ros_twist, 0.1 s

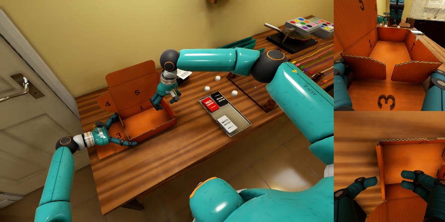R 548 -112 87, 1 10 -99, 5 99 10, 46, tips 0 -32 129, 12 30 130, -12 30 131. L 566 83 36, -2 -95 -31, -100 2 1, 126, tips 0 89 136, 12 -88 138, -12 -89 137. Base. Camera 188 101 631, 49 -30 -82, -54 -84 -1

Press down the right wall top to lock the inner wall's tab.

right_twist: {linear: {x: 0.004, y: 0.066, z: 0.001}, angular: {x: 0.14, y: -0.01, z: -0.04}}
right_gripper: {position: 0.046}
right_thumb: {thumb_x: 0.000, thumb_y: 0.000, thumb_z: 0.000}
right_index: {index_x: 0.000, index_y: 0.000, index_z: 0.000}
right_middle: {middle_x: 0.000, middle_y: 0.000, middle_z: 0.000}
left_twist: {linear: {x: 0.000, y: 0.000, z: 0.000}, angular: {x: 0.00, y: 0.00, z: 0.00}}
left_gripper: {position: 0.126}
left_thumb: {thumb_x: 0.000, thumb_y: 0.000, thumb_z: 0.000}
left_index: {index_x: 0.000, index_y: 0.000, index_z: 0.000}
left_middle: {middle_x: 0.000, middle_y: 0.000, middle_z: 0.000}
cmd_vel: {linear: {x: 0.000, y: 0.000}, angular: {z: 0.00}}
